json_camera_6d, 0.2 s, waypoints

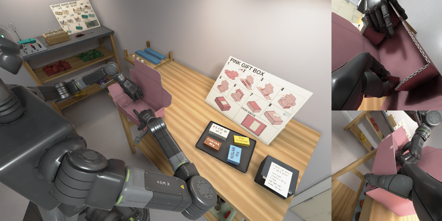R -102 66 900, 8 31 95, -65 -70 28, 54, tips 71 47 108, 27 143 97, 2 90 131, -13 55 121, -35 54 107. L -194 -68 1002, 15 55 82, -80 -42 42, 0, tips 16 -38 123, 20 -51 126, 4 -48 123, -12 -45 119, -27 -87 110. Base. Camera 1530, 0 -70 -72
{"right": {"position": [-0.102, 0.066, 0.900], "rotation": [-0.754, 0.641, -0.145, -0.653, -0.704, 0.281], "gripper": 0.054, "thumb": [0.071, 0.047, 0.108], "index": [0.027, 0.143, 0.097], "middle": [0.002, 0.090, 0.131], "ring": [-0.013, 0.055, 0.121], "little": [-0.035, 0.054, 0.107]}, "left": {"position": [-0.194, -0.068, 1.002], "rotation": [-0.577, 0.723, -0.379, -0.803, -0.419, 0.424], "gripper": 0.000, "thumb": [0.016, -0.038, 0.123], "index": [0.020, -0.051, 0.126], "middle": [0.004, -0.048, 0.123], "ring": [-0.012, -0.045, 0.119], "little": [-0.027, -0.087, 0.110]}, "base": [0.000, 0.000, 0.000]}

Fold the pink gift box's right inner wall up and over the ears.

{"right": {"position": [-0.099, 0.067, 0.900], "rotation": [-0.765, 0.628, -0.141, -0.638, -0.709, 0.300], "gripper": 0.041, "thumb": [0.063, 0.063, 0.104], "index": [0.027, 0.143, 0.097], "middle": [0.004, 0.086, 0.130], "ring": [-0.011, 0.042, 0.114], "little": [-0.030, 0.044, 0.103]}, "left": {"position": [-0.195, -0.059, 1.012], "rotation": [-0.582, 0.713, -0.390, -0.802, -0.426, 0.419], "gripper": 0.000, "thumb": [0.020, -0.069, 0.108], "index": [0.019, -0.030, 0.116], "middle": [0.005, -0.044, 0.120], "ring": [-0.012, -0.045, 0.119], "little": [-0.027, -0.088, 0.109]}, "base": [0.000, 0.000, 0.000]}
